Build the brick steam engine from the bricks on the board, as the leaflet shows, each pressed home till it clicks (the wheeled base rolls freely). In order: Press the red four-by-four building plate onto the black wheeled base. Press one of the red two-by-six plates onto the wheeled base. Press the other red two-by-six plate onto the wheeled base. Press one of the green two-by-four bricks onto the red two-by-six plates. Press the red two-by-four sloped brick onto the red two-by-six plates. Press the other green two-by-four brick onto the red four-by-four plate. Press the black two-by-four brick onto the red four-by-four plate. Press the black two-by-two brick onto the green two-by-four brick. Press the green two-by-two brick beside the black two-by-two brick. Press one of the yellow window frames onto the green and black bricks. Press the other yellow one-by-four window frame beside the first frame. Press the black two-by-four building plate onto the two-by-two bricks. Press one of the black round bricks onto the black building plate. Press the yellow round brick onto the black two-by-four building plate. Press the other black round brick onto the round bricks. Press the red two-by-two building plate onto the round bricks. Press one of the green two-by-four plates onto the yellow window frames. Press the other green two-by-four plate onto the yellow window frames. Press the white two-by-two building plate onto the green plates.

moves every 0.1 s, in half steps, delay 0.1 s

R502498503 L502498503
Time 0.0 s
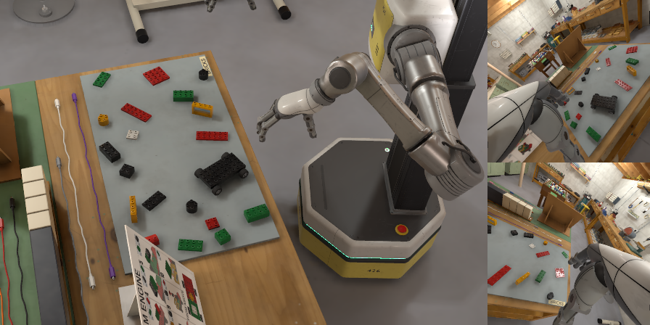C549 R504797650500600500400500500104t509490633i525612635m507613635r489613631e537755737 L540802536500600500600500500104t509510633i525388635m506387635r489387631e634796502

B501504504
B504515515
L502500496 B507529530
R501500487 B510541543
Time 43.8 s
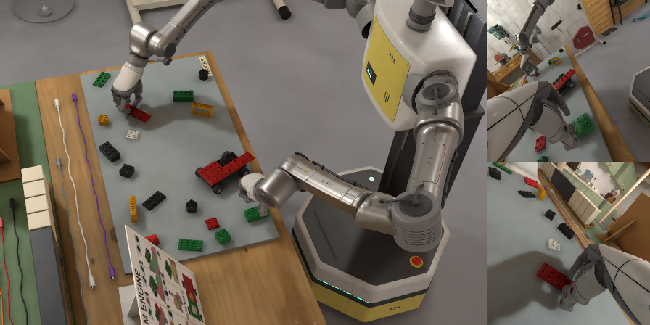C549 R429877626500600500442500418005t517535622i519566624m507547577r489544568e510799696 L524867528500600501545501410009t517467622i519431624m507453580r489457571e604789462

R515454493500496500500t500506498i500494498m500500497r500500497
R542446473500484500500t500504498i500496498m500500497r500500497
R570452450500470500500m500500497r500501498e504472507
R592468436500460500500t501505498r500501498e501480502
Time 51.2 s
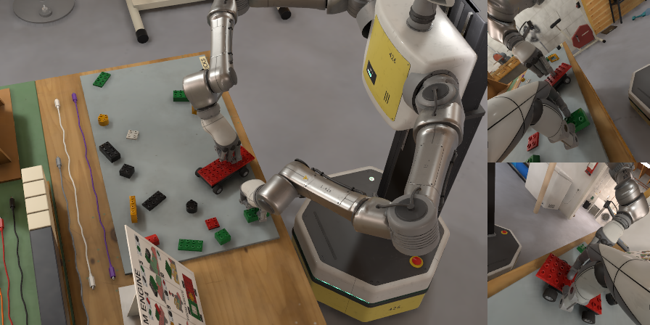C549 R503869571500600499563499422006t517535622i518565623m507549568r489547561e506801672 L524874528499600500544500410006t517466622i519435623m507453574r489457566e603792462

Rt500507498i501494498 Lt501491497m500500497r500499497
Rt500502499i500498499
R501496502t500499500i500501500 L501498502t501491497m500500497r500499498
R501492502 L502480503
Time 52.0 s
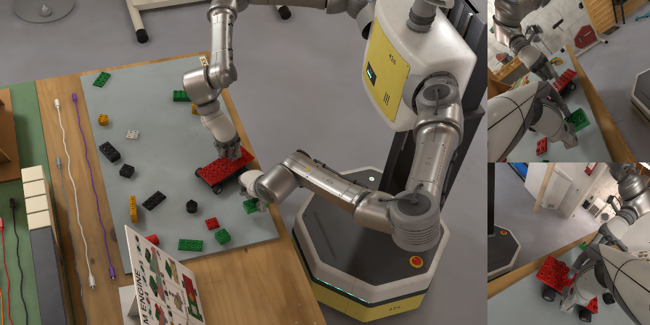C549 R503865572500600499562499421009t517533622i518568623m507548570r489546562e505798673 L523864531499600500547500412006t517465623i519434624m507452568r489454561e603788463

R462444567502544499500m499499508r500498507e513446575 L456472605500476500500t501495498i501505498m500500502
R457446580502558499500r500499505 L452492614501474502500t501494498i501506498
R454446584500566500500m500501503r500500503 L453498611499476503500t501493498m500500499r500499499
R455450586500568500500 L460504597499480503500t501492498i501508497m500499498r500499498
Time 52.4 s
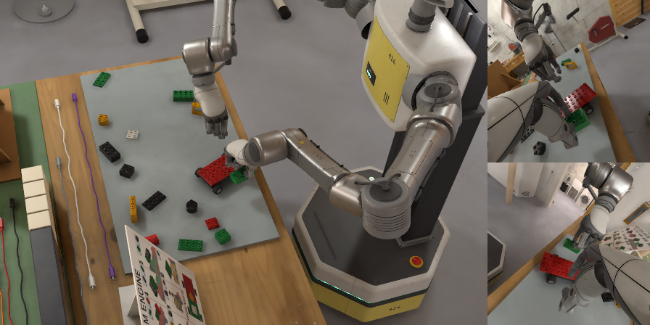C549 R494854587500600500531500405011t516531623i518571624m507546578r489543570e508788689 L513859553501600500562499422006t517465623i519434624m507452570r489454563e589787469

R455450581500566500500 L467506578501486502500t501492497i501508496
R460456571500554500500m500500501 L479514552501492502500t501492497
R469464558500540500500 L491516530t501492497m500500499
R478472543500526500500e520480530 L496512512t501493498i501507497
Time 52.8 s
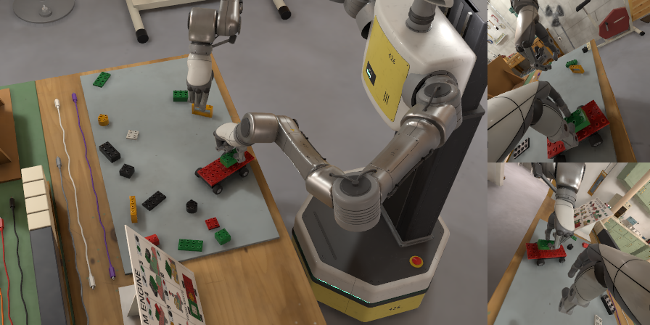C549 R485844603500600500488500401012t516531623i518571624m507547580r489543571e517779708 L506861567501600499569499427006t517465623i519434624m507451568r489453561e575794478

R485480529500516500500e511482514 Lt501496498i501505498
R494490516e504494507 L502500499501498502500i501504498m500501502r500501501
Lm500501503r500501502
Lt500496499m500501503r500501502
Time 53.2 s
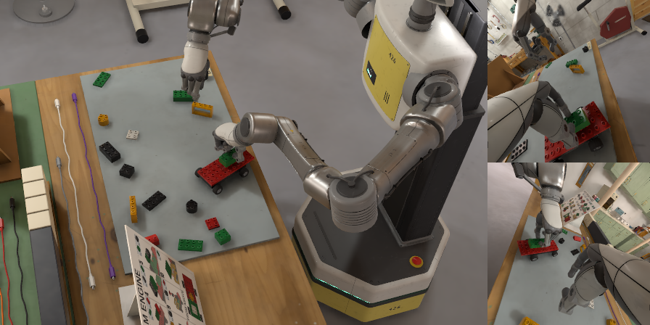C549 R482841609500600499477499403012t516531623i518571624m507547580r489543571e520775713 L506862568500600500569500428006t517465622i519434624m507452569r489454561e574796479

Lm500500502r500501502
hold
hold
R503498498
hold
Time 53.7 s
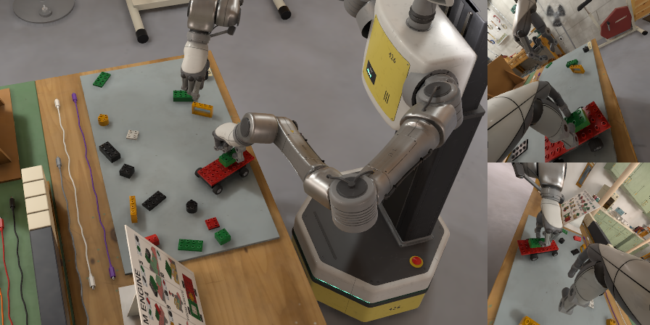C549 R482841609500600500478500403012t516531623i518571624m507547580r489543571e520775713 L506862568500600500569500428006t517465622i519434624m507452571r489455564e574797479

R503498498
hold
hold
hold
L503500498501500502500
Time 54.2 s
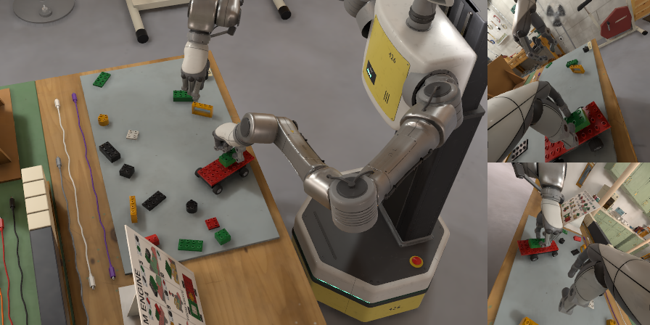C549 R482841608500600500478500403012t516531623i518571624m507547580r489543571e520775713 L506862568500600500569500428006t517465622i519434624m507452572r489455564e574797479

L502504496504500502500
L502506499
L503504501
L503504501
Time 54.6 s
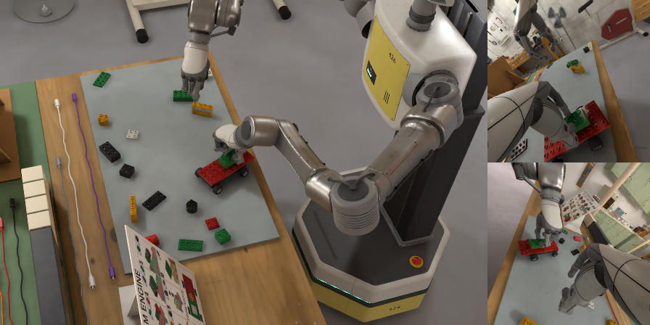C549 R482841608500600500478500403012t516531623i518571624m507547580r489543571e520775713 L506863568499600501569502428006t517465622i519434624m507452572r489455564e575798478

hold
hold
Lm500500501
L503504501
L503510501
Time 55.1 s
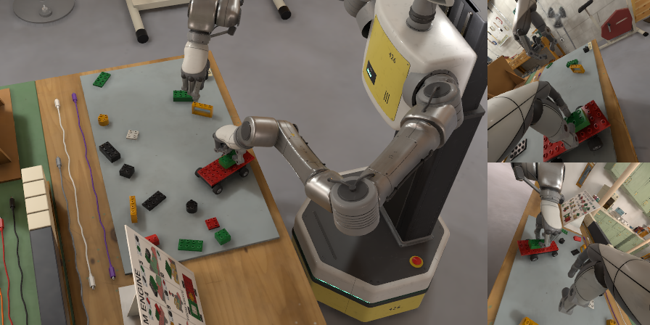C549 R482841608500600500478500403012t516531623i518571624m507547580r489543571e520775713 L506863568499600501569502428006t517465622i519434624m507452572r489455564e575798478

L502518499t501495499i500505498
L502524499t501494499m500500499r500499500
L502528499t501493499i501506498m500500498r500499499
L502528499t501492499m500500497r500499498
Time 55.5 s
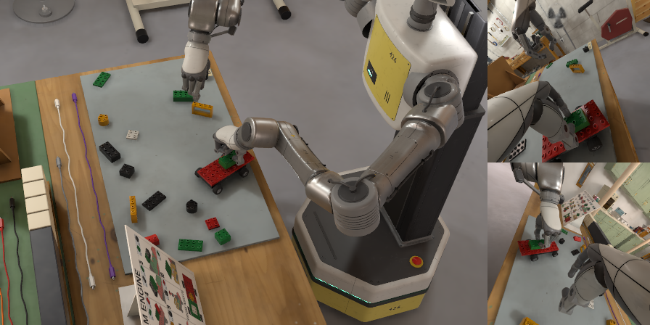C549 R482841608500600500478500403012t516531623i518571624m507547580r489543571e520775713 L506864568498600502569503428007t517466621i519435622m507452572r489455564e575800478

L502530499t501491499i501507499r500499498
Lt501490499i501508499m500499498r500499498
L503524498t501490499
L503516498t501490499
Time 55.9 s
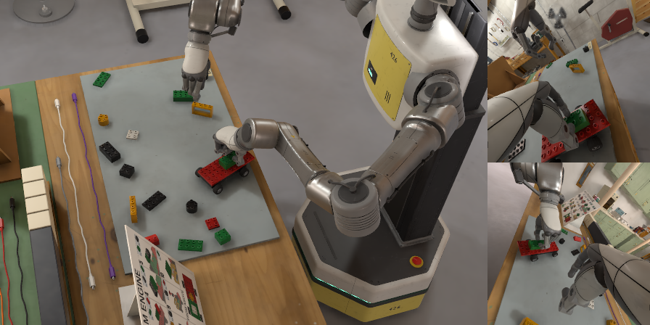C549 R482841608500600500478500403012t516531623i518571624m507547580r489543571e520775713 L506865568498600502569503428007t517466621i519435622m507452569r489453561e575800478

L502508496
L502502496
L503498498
hold
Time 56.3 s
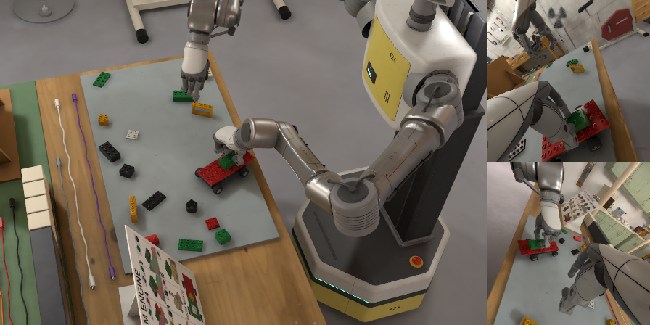C549 R482842608500600500478500403012t516531623i518571624m507547580r489543571e520775713 L506864568499600502569502428007t517466622i519435623m507451568r489453561e575800478

hold
Lt501491497i502508496m500500499
Lt501491497
Lt501491497
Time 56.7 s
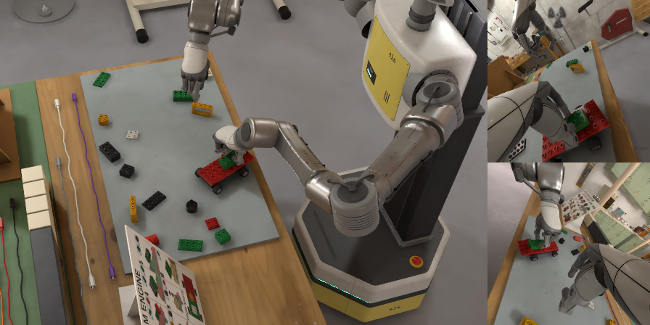C549 R482841608500600500478500403012t516531623i518571624m507547580r489543571e520775713 L506864568499600502569502428006t517465623i518435624m507451568r489453561e575799478

Lt501492497
Lt501495498i501506498
Lt500499500i500501500
L503496501t500501500i500499500
L503494501
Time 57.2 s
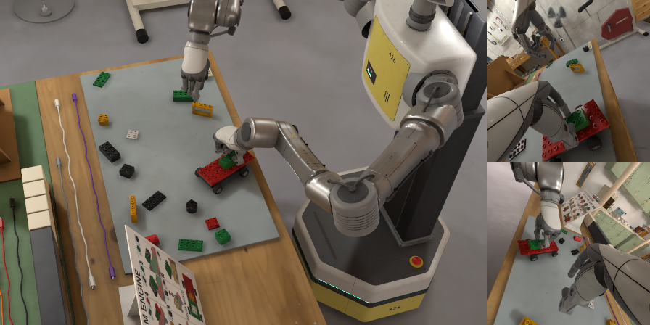C549 R482841608500600500478500403012t516531623i518571624m507547580r489543571e520775713 L506864568499600502569502428006t517465623i519434624m507451568r489453561e575799478

L502486499t500502500i500499500
L502476499t499503500i499497500m500501504r500501503
L503468501t499504500i499496500m500501506r500502506
L503470501m500500506r500503507
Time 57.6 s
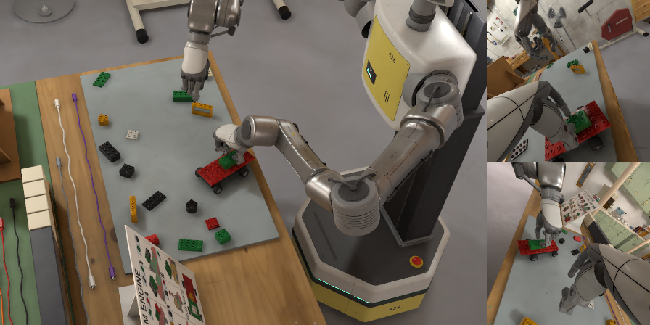C549 R482841608500600500478500403012t516531623i518571624m507547580r489543571e520775713 L506862568499600501569502428009t517467623i519432624m507452569r489454561e575797478

L501476502t500501500m500500506r500502506
L500486500m500501506r500501504
Lm500501505r500500503
hold
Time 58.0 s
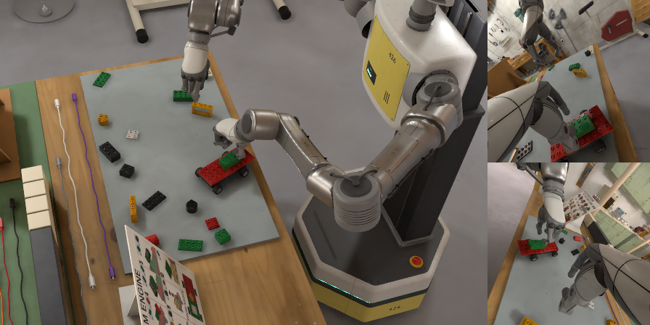C549 R482841608500600500478500403012t516531623i518571624m507547580r489543571e520775713 L506857568499600501569502428013t516469623i518429624m507453577r489457570e575794478

hold
hold
Lt499504504i500494505m499500507
Lt496517511i501480512m498495527
Lt494531511i504467511m497470547
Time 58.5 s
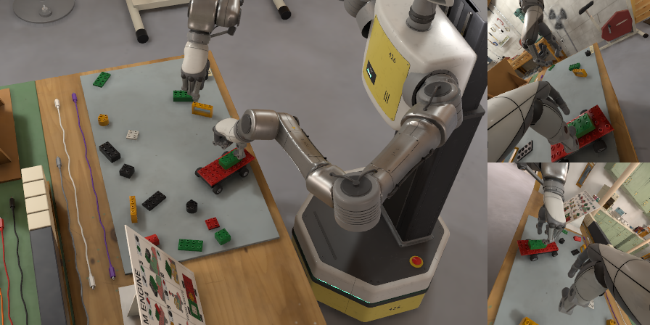C549 R482841608500600500478500403012t516531623i518571624m507547580r489543571e520775713 L506857568499600501569502428017t516472625i518425628m506454585r489456571e575794478

Lt494534505i506469504m501447544
Li504487500m503441525
Li504493498m501464506
Lt500504499i502497499m500484500
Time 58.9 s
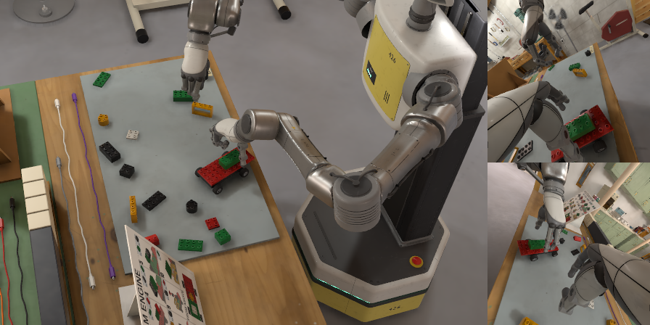C549 R482841608500600500478500403012t516531623i518571624m507547580r489543571e520775713 L506857568499600501569502428099t509508634i524391636m507396636r489456571e575794478

hold
L500500496500498500500t501497500i500504500m500504500
L485502481500494500500t501493501i500508501m500509500
L467504460500486500500t502490500i500510500m500511500
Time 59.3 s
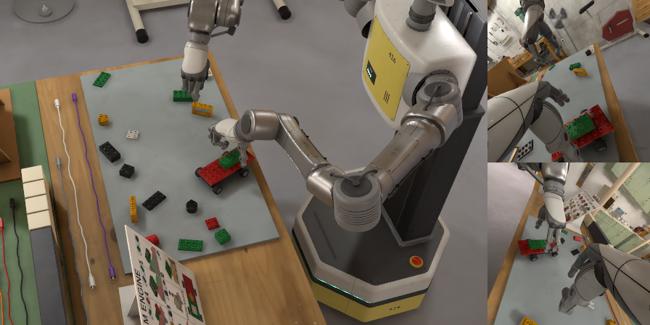C549 R482841608500600500478500403012t516531623i518571624m507547580r489543571e520775713 L505857567499600501570502429100t509507634i525391635m507391635r489456571e575794478

L449508435500474500500t501495500i500505500m500505500
L434512419500460500500t501496500i500504500m500504500
L424512408498448501500m500501500e500518500
L419514404498442501500t500493501i500504501m500503500r500500499e494518506
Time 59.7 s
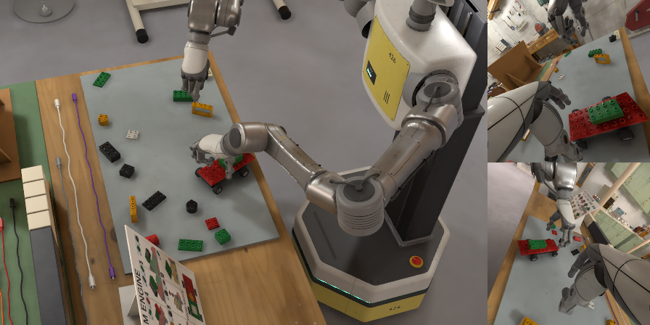C549 R482841608500600500478500403012t516531623i518571624m507547580r489543571e520775713 L491860550499600501587501451084t510499634i525400635m507400635r489456571e577797476

L417514401498436501500t500498500i500502500m500501500r500500501
L418514403498432501500t500498500m500502500r501500500
L418516403498432501500t500502499i500498499m500501500r500500501
L415512402497436502500t500501500i500499500m501500500
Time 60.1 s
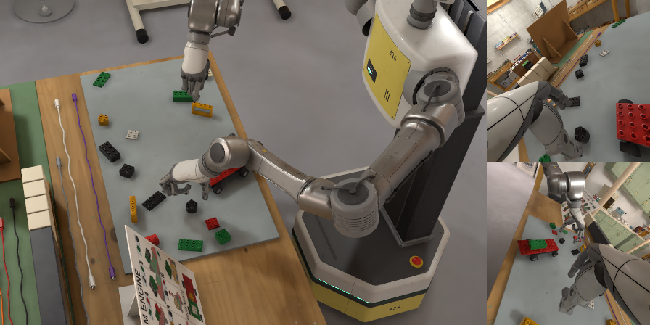C549 R482841608500600500478500403012t516531623i518571624m507547580r489543571e520774713 L475863531500600501600500491079t511496634i525402636m507401635r490456571e575800478

L418512403497440502500e457518540
L424512411498448501500e451512546
L434510424497460502500
L448508438497472502500m499500500
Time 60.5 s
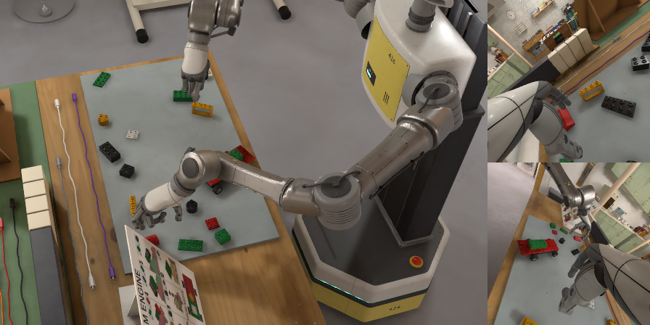C549 R482841608500600500478500403012t516531623i518571624m507547580r489543571e520776713 L457866509501600501594499534080t511497634i525401636m507401635r489456572e565805488

L466512458498482504500
L480512477498490504500
L492506491
L499500498
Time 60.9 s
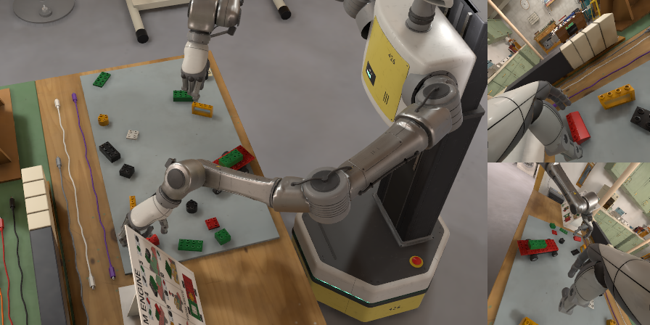C549 R482841608500600500478500403012t516531623i518571624m507547580r489543571e520776713 L451869503500600500591500542080t511497634i525401636m507401635r489456572e562807492

hold
hold
L502510499500500500500t500499500i500502500m500503500
L502520499t501495500i500505500m500506500
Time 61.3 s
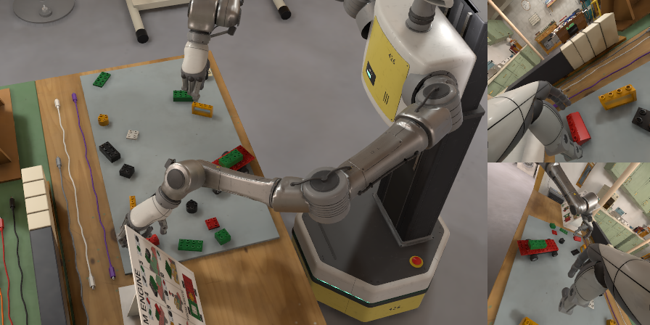C549 R482841608500600500478500403012t516531623i518571624m507547580r489543571e520776713 L451869503500600500591501542080t511497634i525401636m507401635r489456572e562807492

L503522501t501492500i500508500m500509500
L502518499t502490500i500510500m500510500
L502514499t502490500i500510500m500510500
L503508501t502490500i500510500m500505500
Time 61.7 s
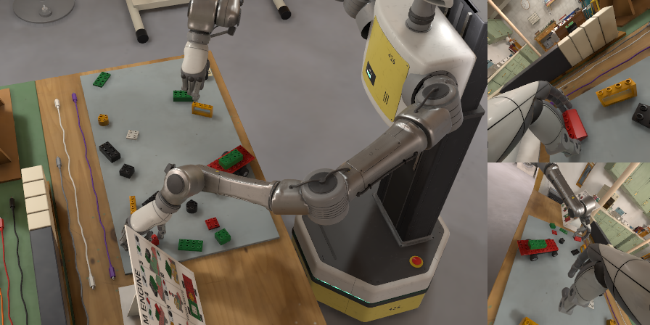C549 R482841608500600500478500403012t516531623i518571624m507547580r489543571e520776713 L451874502500600500591500542061t512489634i525412636m506412635r489456572e561810493

L504504502t500488499i500504500m500505499r500500498
Lt501474496i499510499m500512497r500500497
Lt503463492i498516497m500518495r500500497
L503504501t503464492r500500497
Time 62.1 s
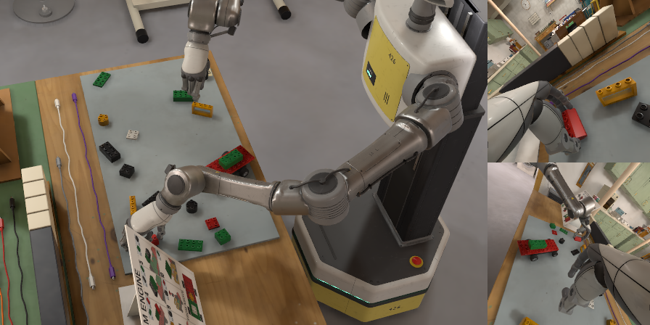C549 R482841608500600500478500403012t516531623i518571624m507547580r489543571e520776713 L451874502499600500591501542058t512487634i525413636m507412635r489456569e561810493

Lt503462491i499520497m499521495r500500497
Lt503462491r500500497
Lt503462491r500500497
Lt503462491i498519497r500499497
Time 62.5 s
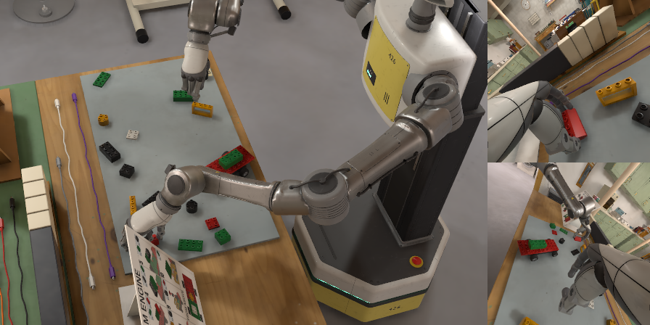C549 R482841608500600500478500403012t516531623i518571624m507547580r489543571e520776713 L451874502499600500591501542057t512486634i526414635m506413635r489456566e561810493

Rt500502500i500498500 L503502501t503461491r500499497
R502498499t501506500i501495500 L503482501t503461491r500499497
R502496499 L505458504500504500500t503461491
Rt501506500i501495500 L514428515500512500500t503463490i498512498m501523493r500499498e505456485
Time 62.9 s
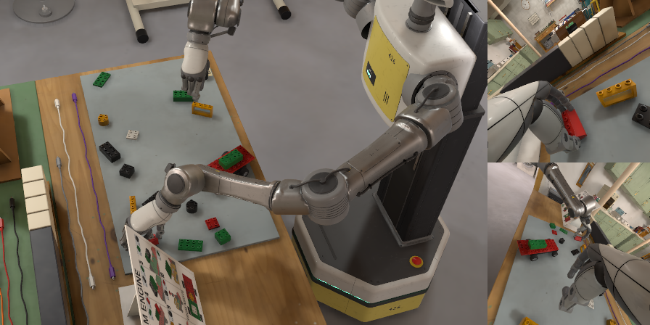C549 R482841608500600500478500403007t517535623i518568624m507547580r489543571e520776713 L451872503500600500591500542054t513485634i526418635m505412636r489455562e561810493

Ri500495500 L530412528500522500500t503463490r500498499e519446471
Rt500503499i500498499 L553426556500534500500t503463490e530456462
Rt501506498i501495498m500500497r500500498 L575456580501542497500t502464491m500524493e538474459
Rt500501500i500499500m499500500r500500501 L584480593501548497500t502465491e540484462
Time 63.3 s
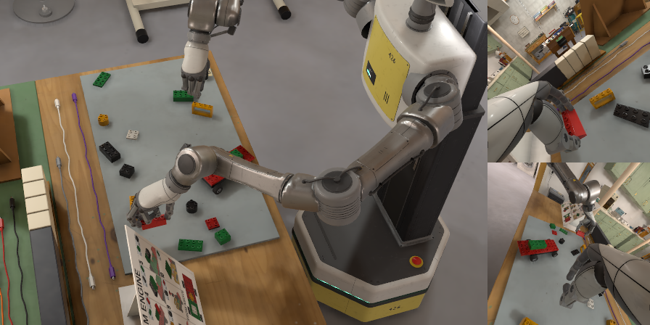C549 R482841608500600499478500403000t518539622i519563623m507547580r489543571e520775713 L459857512499600499597501524054t513484634i526418635m506411636r489453560e566800486

Rt500502500i500498500r500501500 L586494597502550499500t502465491e534492468
Rt499497501i499501501m500500502r500500501 L589500597502554499500t502466492i498512498m500523494e530494473
L589500597501556497500t502467492e521490481
Rt500498500 L589498597502558496500t502467492
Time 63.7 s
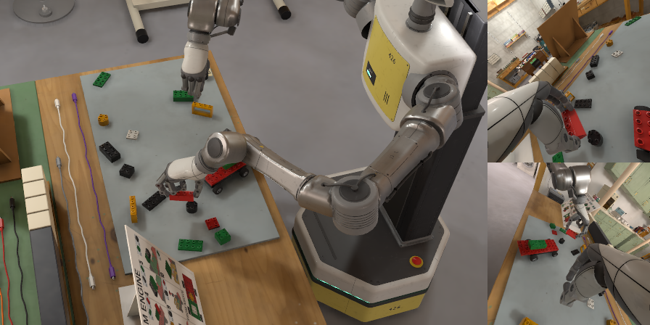C549 R482841608500600500478500403000t518541622i519562623m507547580r489544571e520775713 L477856532498600499599502487054t513485634i526418635m506411636r489453560e575798478

L590500599502558496500t501468493
L589500597503554498500t501468493i498511498m501522494
R503500498i500499500 L589500597502552499500t501468493
R505506482502496499500 L588500596502548499500t501468493
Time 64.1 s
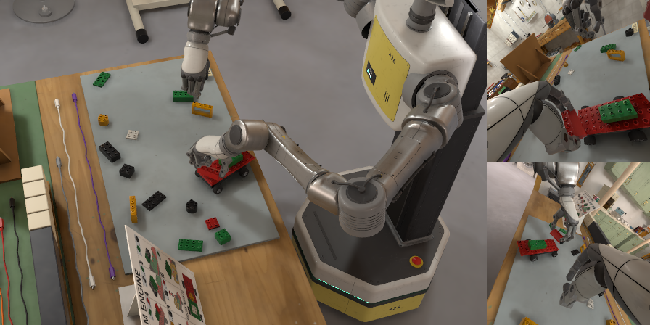C549 R482841608500600500478500403000t518539622i519563624m507547580r489543571e520775713 L495856553498600500586501449054t513485634i526417635m506411636r489453560e578796476

R509516463501488497500 L583500592501542497500t501468493e484492513
R513524439500478493500 L572504582501532497500t501468493
R516530421501470487500 L559508566502524499500t501467492
R517536408502460484500 L543512544503516498500t501467492i498512498
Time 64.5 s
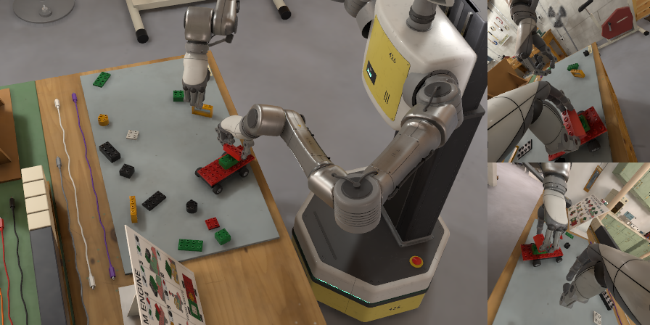C549 R484845599504600500489501401000t518539622i519562624m507547580r489543571e516778706 L511856571498600499569501427054t513485634i526417635m506411636r489453560e576795478

R520536402504452483500 L526516526t501467492m500523493
R521536403505450482500e462554363 L513510513t501466492i498513498
R521534403505450482500e474556353 Lt501465491
R521534403506454484500e486552342 L503498501t501465491
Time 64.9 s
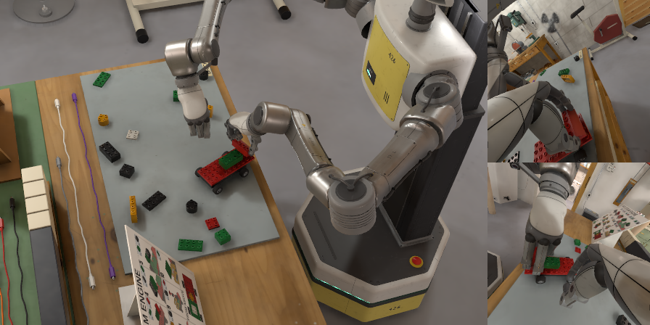C549 R488853579516598507524503403000t518539622i519562624m507547580r489543571e507788681 L515859576499600501565501424054t513485634i526417635m506411636r489453560e574799479

R523538407509458487500 Lt501466491
R520538420506466491500 Lt501466492
R516538440506478494500 Lt501466492
R509532466503490498500 Lt501466492
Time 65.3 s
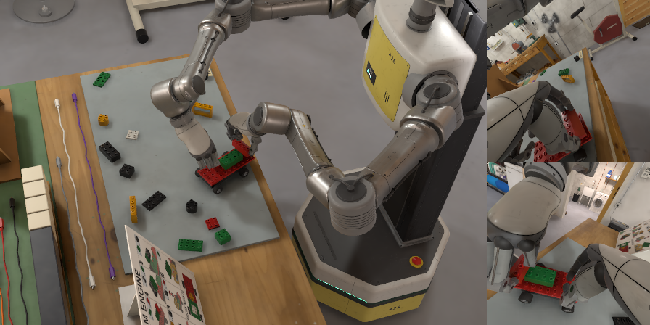C549 R492862560523596518551504414000t518539622i519562624m507547580r489543571e506799650 L515859576499600501565501424054t513485634i526417635m506411636r489453560e574799479

R506528487501496502500 Lt501466492m501523493
R502522499 Lt501467492i498512498
R501516502 Lt500467492
R501512502 Lt500467492
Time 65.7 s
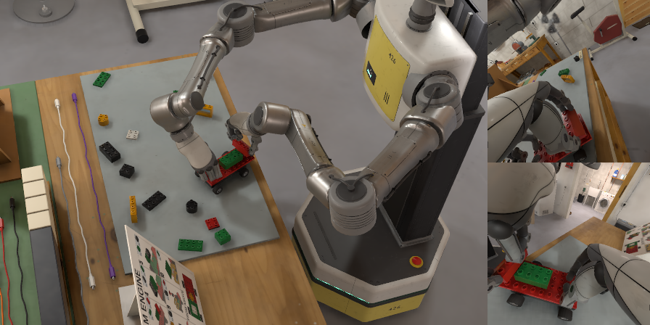C549 R493868557522595520554505416000t518539622i519562624m507547580r489543571e509803641 L515859576499600501565501424054t513485634i526417635m507411636r489453560e574799479

R502508503 Lt500467493
Lt500468493
Lt500468493
Ri500501502 Lt500468493
